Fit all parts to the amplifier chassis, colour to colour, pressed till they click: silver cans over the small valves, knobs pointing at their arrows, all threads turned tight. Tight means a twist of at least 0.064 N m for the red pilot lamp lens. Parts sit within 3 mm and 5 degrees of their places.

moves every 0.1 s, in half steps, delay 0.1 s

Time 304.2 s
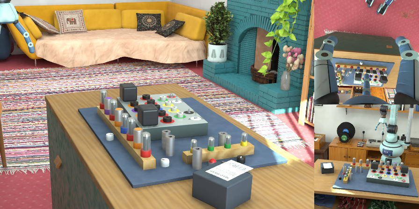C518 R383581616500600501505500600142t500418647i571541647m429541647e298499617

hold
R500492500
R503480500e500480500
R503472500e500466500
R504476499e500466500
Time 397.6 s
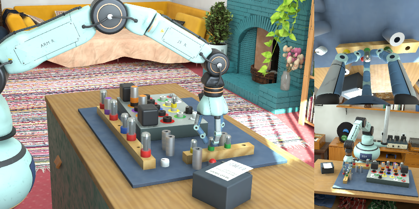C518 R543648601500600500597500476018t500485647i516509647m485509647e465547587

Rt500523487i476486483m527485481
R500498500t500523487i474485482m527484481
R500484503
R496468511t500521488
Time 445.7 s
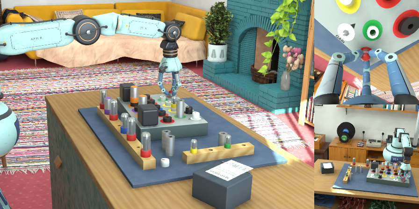C518 R516646728503600501440501580018t500482645i513507646m484509646e434576694

R498500497
hold
R497502500
R497504500
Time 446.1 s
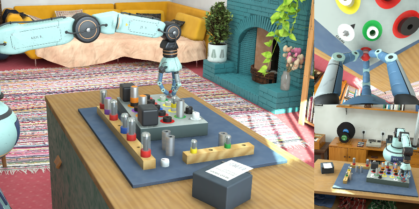C518 R516646728503600501440501580019t500482645i513507646m483508646e433574694

R500506500
Rt500512495i493491496m511493495
R499506498
R500508500
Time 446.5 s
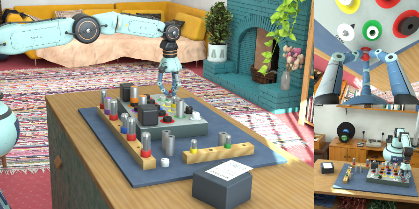C518 R516646728503600501440501580018t500481646i513507646m483508646e433574694

R500510500
hold
R496508501
R498506501
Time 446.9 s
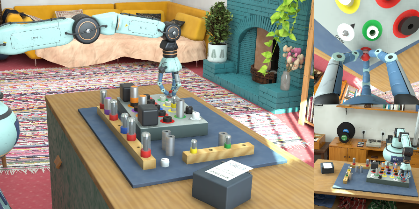C518 R516646728504600501440501580018t500481646i513507646m484508646e433575694

R501506502
R501508502
hold
R500508500
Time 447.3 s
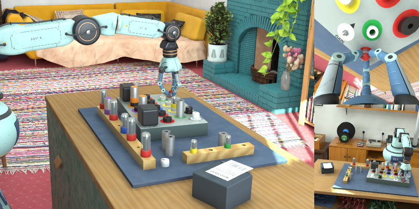C518 R516646728503600501440501580018t500481646i513506646m484508645e433576694

R498506501
R501504504
R499504506
hold
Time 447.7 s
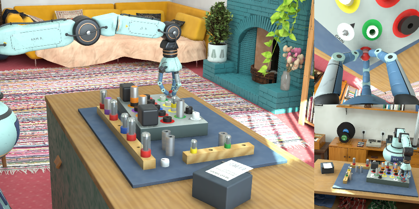C518 R516646728503600501441501580018t500481646i514506646m485508645e433576694

R501502504
R502502503
R501506502t500513494m508494496
hold
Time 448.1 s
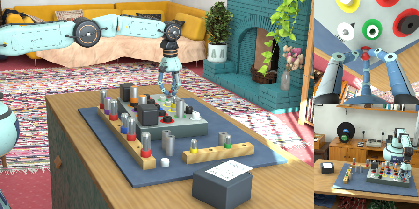C518 R516645728503600501441501580019t500481646i515506646m485508645e434578695

R500508500
Ri490493494m507493496
R502506503
R505504504
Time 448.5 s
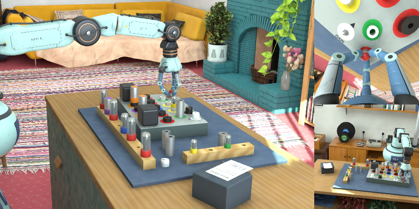C518 R516646728503600501440501580018t500481646i514506646m485508645e434577694

hold
R504502502
R503502500
R502504499
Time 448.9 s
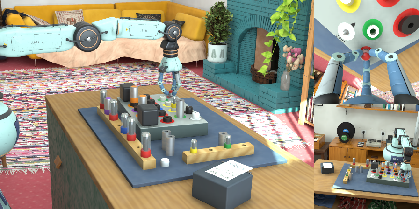C518 R516646728503600501440501580019t500481646i515506646m485509645e434582695

R502506499
R500506500
R500508500
R502508499i489493495m506491496
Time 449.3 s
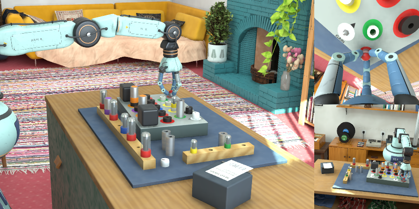C518 R516646728503600501440501580018t500481646i514506646m485509645e434578694

R503504498
R502504499
R500506500
R500508500
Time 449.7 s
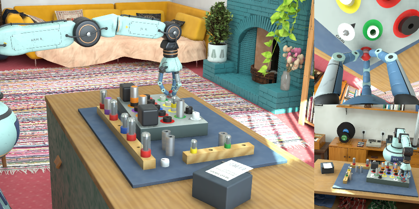C518 R516646728503600501440501580018t500482646i514507646m484509646e434578694

hold
R502510499
R503508498
R503506498
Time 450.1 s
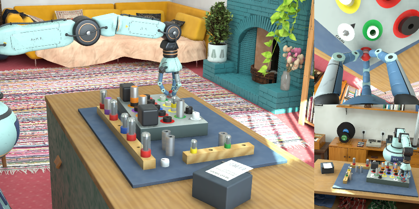C518 R516646728503600501440501580018t500482646i513507646m484508646e434577694

R500506497
R499506498
hold
R502508499i491491494m509492495
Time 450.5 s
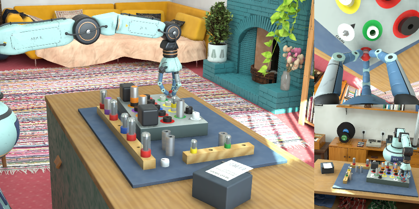C518 R516646728503600501440501580018t500482646i513507646m483508646e433575694

hold
R500506497
R499504496
R500506497
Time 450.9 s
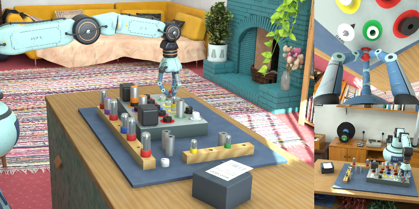C518 R516646728503600501440501580018t500482646i513507646m483508646e433575694

hold
R500508497
hold
Ri492491495m509493495
R499506496
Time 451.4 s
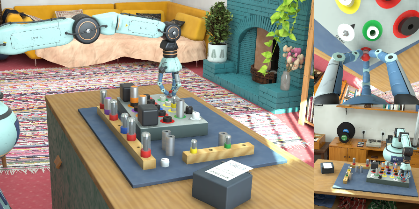C518 R516646728503600501440501580018t500482646i513507646m483508646e433575694

hold
R499506498
R499508498
R499508498
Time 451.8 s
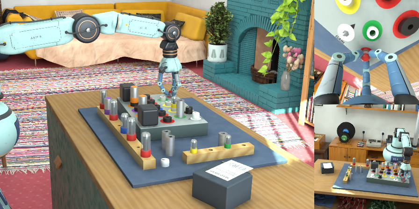C518 R516646728503600501440501580018t500482646i513507646m483509645e433574694

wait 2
R496504498
hold
R500506500
R500508500i493491495m511494495
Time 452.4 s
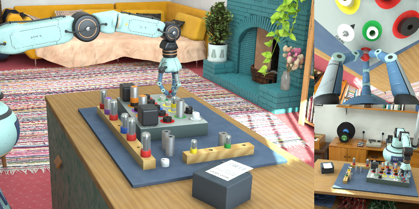C518 R516646728504600501440501580019t500482646i512507646m483508645e433573694

hold
hold
R497506500
R496506501
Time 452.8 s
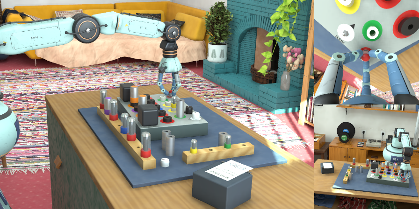C518 R516646728503600501440501580018t500482646i513507646m483508645e433574694

R498506501
hold
hold
R498508501
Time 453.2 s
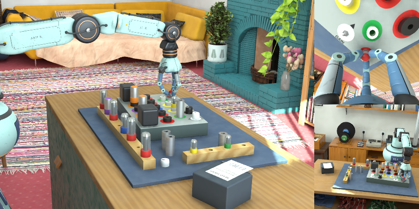C518 R516646728503600501440501580018t500482646i513507646m483508645e433574694

hold
R497506502
R497504502
R498506501i494491496
hold
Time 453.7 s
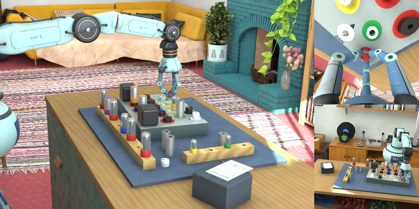C518 R516646728503600501441501580018t500481646i513507646m483508645e433574694

R500508500
R500510500
R498508501
R498506504
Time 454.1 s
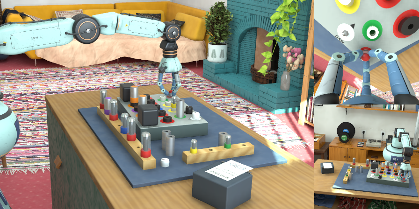C518 R516646728504600501440501580018t500482646i513507646m484508645e433575694

hold
R498506501
R500508500
hold
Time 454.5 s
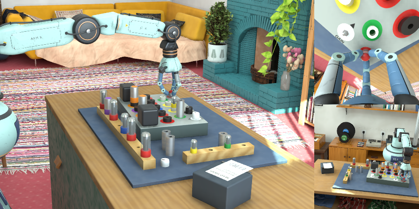C518 R516646728503600501440501580019t500481646i514506646m484508645e433575694

hold
R500508503
R499506506
R498504507i491492495m509494496
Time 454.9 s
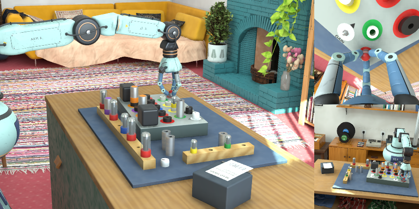C518 R516646728503600501441501580018t500481646i514506646m484508645e433576694

R498504507500500500500
R501502504
R502504503
R501506502t500513494m507494497
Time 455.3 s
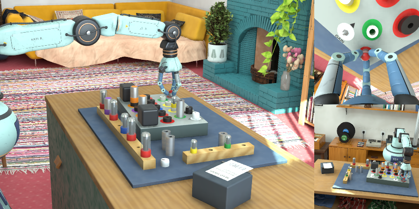C518 R516646728503600501441501580019t500481646i514506646m485508645e433576695

R501506502
R501508502
hold
R502506503
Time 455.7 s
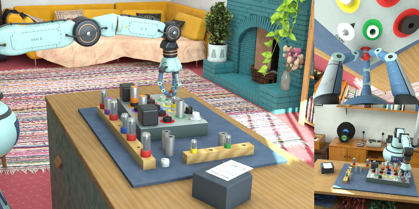C518 R516646728503600501441501580019t500481646i515506646m485509645e434577695

R501504502
R500506500
R500508500
hold
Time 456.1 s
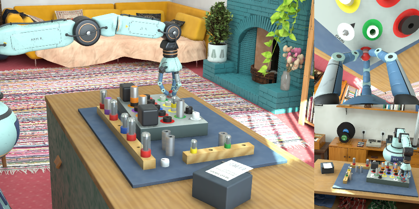C518 R516646728503600501441501580019t500481646i515506646m485509646e434577694

R501508502i490493494m506492496
hold
R504504502
R505504504
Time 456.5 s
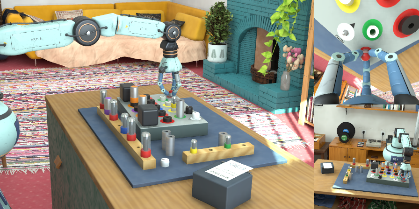C518 R516646728503600501441501580019t500481646i514506646m485508645e434577694

R505504504
R504502499i488493494
R502504499
R502506499
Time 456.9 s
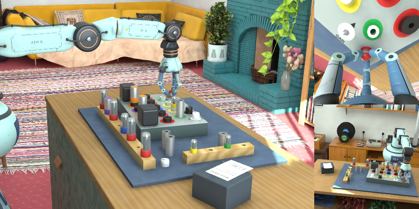C518 R516646728503600501441501580019t500482645i515507646m485509645e434582695

R502506499
R500508500
hold
R503506498
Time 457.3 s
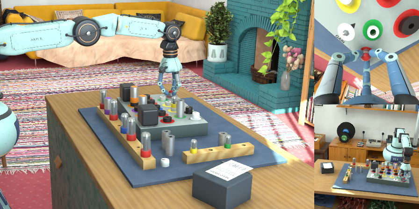C518 R516646728503600501441501580018t500482645i514507646m484509645e434577694

R504504499
R503506500
R500506500
R500508500
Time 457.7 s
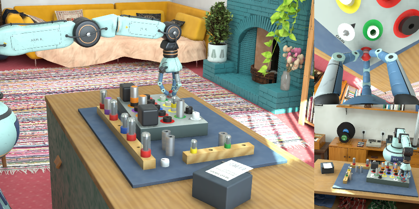C518 R516646728503600501440501580018t500482645i514507646m484509646e434578694

hold
R500508500
R502508499
R503506498
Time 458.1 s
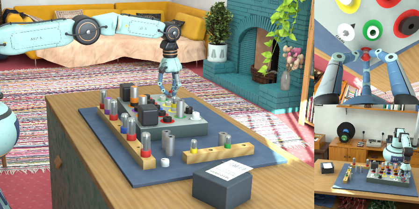C518 R516646728504600501440501580018t500482645i514507646m484509646e434576694

hold
hold
R502502499500524500500
R503504498503550500500
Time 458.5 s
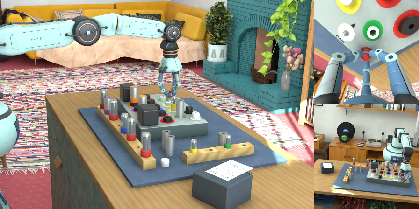C518 R516646728503600501442501582019t500482645i513508646m484509646e434577694

R503506498503576500500
R503504498503598500500
R503504498504608502500
R503506498504612502500
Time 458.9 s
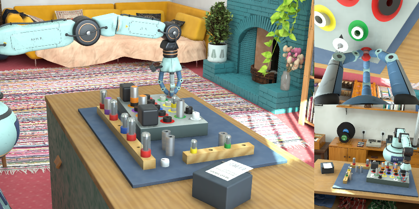C518 R516646728503600501501499600019t500482645i514508646m484509646e434577694

R503506498503612500500
R503506498503612500500
R505506496506612501500
R504506495506610501500
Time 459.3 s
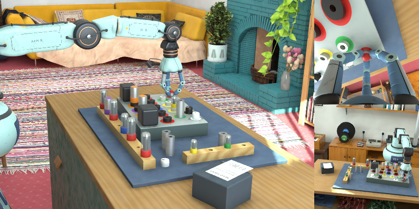C518 R516646728503600501574497567018t500482645i514508646m484509646e434580695

R504506495504610502500
R504506495504610502500
R502506496503610500500
R501506494503610500500
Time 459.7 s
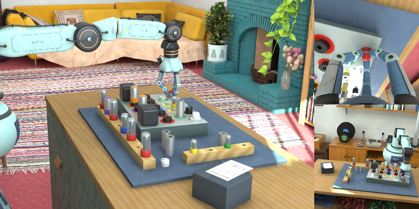C518 R517646728503600501599497490018t500482645i514508646m484509645e434582694

R501506494506610501500
R501506494506610501500
R501506494504612502500
R501506494504612502500
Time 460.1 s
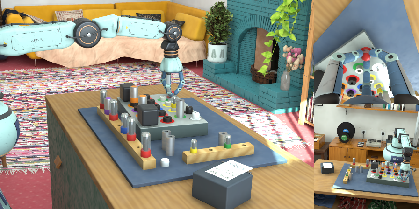C518 R517646728504600501560499420018t500482645i514507646m485509645e434578694

R499506496504610502500
R499506496503612500500
R500506497503610500500
R499506498504610502500
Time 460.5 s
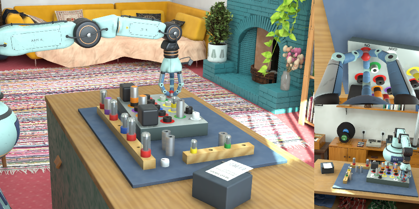C518 R517646727503600501492501400018t500482645i514507646m485508645e434578694

R499506498504612502500
R499506498503604500500
R499506498503564500500
hold
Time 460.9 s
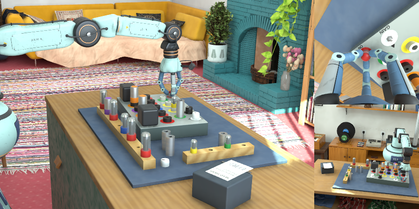C518 R516646727503600501419503441018t500482645i514507646m484508645e434578694

R502506499500504500500t501512495m508494497
hold
R500500500500500500500
hold
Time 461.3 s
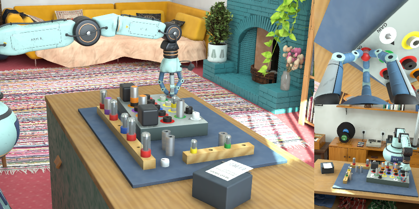C518 R516646727503600501416504445019t500482646i513507646m484508646e434577694

hold
hold
R500500500
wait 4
R500502500t500506498i495496498m504497499
R500506500t500499500i501500500m499500500
R500508500t500498500i502501500m498501500
Rt500496500i504502500m496502500
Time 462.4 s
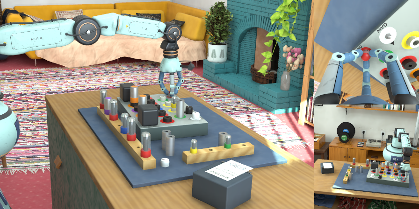C518 R516646727503600502416504445021t500480646i514508647m483509646e434576694

Rt500495500i508505500m495503500
Rt500495500m497503500
Rt500498500i504503500
hold
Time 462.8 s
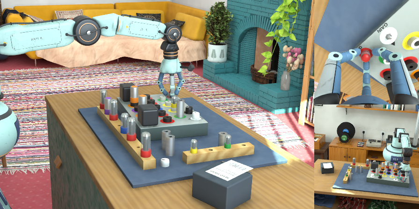C518 R516647727503600501416504445033t500475646i521512646m479512646e434576694

R501498502
R501494504
R500494503498488501500
R500496500497466500500
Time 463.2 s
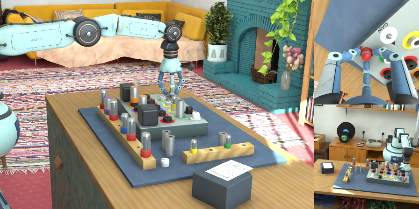C518 R516646728503600501417504444034t500475646i522512646m479512646e434577694

R500500500497438500500
R500498500497412500500
R500504500497400500500
R501500502496394498500
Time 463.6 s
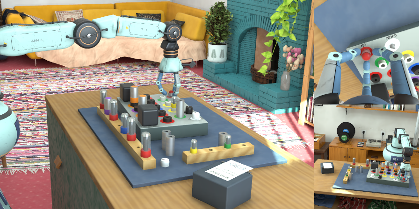C518 R516646728503600501457502410034t500475646i522513646m479512646e434579694

R500500500496396498500
R500500500494394499500
R500500500496396501500
R500502500496394501500
